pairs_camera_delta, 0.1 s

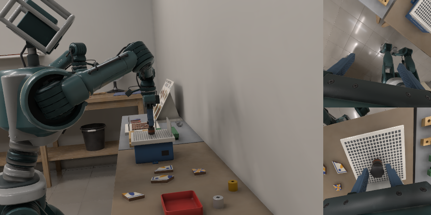R -47 62 1432, 8 99 15, -12 -14 98, 44. L -359 -54 1517, 8 99 14, 45 9 -89, 110. Base. Camera 422, -8 -99 -14

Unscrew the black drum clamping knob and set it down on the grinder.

R: rotation rx=+2.3 ry=+28.6 rz=+4.2 | L: position x=+0 y=+0 z=+0 | base forward=+0 left=+0 turn_left=+0.0
